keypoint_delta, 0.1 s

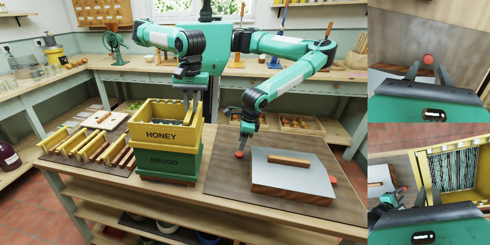R 14 292 566, -1 100 -4, -98 0 20, 17. L 230 496 623, -10 99 3, 27 0 96, 52. Camera 587, -2 52 85, 100 4 0

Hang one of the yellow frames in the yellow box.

R499500500516500497486500504 L500500500
